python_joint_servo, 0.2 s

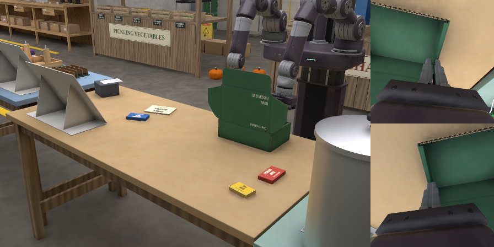R joints -11 58 9 90 0 14 7, 514 -101 94, 14 3 -99, -7 100 2, 0. L joints -7 53 16 91 1 12 10, 500 133 95, 14 -2 -99, -7 100 -3, 10. Torso joints 796. Base. Camera 1794 865 662, -67 -65 -36, -69 72 0
right.servo_j([-0.192, 1.018, 0.163, 1.567, -0.001, 0.249, 0.125])
right.gripper.move(0.000)
left.servo_j([-0.124, 0.930, 0.280, 1.582, 0.020, 0.211, 0.175])
left.gripper.move(0.010)
torso.move(0.796)
base.move(0.000, 0.000, 0.000)

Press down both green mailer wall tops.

right.servo_j([-0.191, 1.017, 0.164, 1.567, -0.002, 0.242, 0.124])
left.servo_j([-0.120, 0.936, 0.280, 1.577, 0.020, 0.210, 0.171])
left.gripper.move(0.015)
torso.move(0.795)
